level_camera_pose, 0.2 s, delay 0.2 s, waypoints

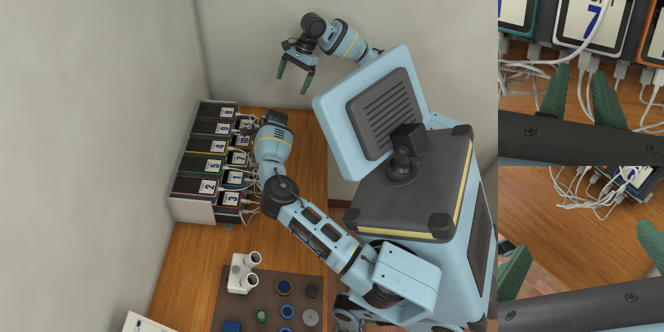R 115 821 1027, -32 90 -28, -66 0 75, 110. L -23 1018 851, -34 94 5, 13 0 99, 24. Base. Camera 1125, -4 78 62, 100 5 0
R529705507468590472434500575110 L494755463466594505513500599024 B500500500

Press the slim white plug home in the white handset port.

R529705507467590472434499575110 L492757463466594505513500599021
